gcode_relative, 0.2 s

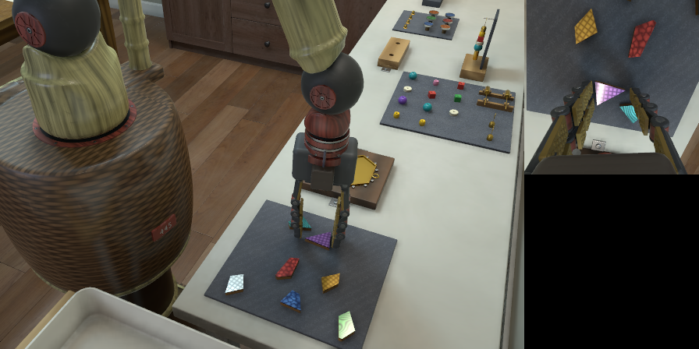R 471 108 37, 0 0 -100, -89 -45 0, 51. Camera 742 -411 640, -46 61 -64, 80 60 0

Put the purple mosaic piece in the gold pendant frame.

G91 G1 X0.4 Y0.2 Z-4.1
